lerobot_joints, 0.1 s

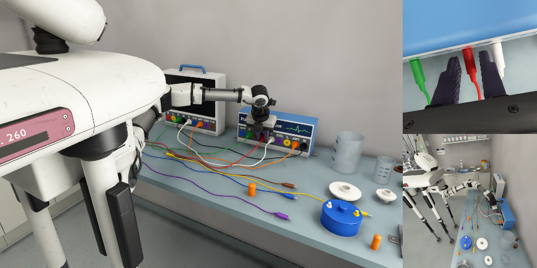R joints -25 106 95 85 -85 -75 -63, 871 -180 59, 40 0 -92, 0 -100 0, 24. Torso joints 551. Base. Camera -103 -472 535, 77 47 -42, 51 -86 -2
{"j1.pos": -24.7, "j2.pos": 105.6, "j3.pos": 94.7, "j4.pos": 85.5, "j5.pos": -84.9, "j6.pos": -75.4, "j7.pos": -62.9, "grip.pos": 22, "t1.pos": 550.5, "forward.pos": 0.0, "left.pos": 0.0, "turn_left.pos": 0.0}

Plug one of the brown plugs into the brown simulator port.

{"j1.pos": -25.5, "j2.pos": 107.2, "j3.pos": 94.3, "j4.pos": 86.8, "j5.pos": -86.5, "j6.pos": -75.1, "j7.pos": -62.0, "grip.pos": 22, "t1.pos": 550.1, "forward.pos": 0.1, "left.pos": 0.0, "turn_left.pos": 0.0}
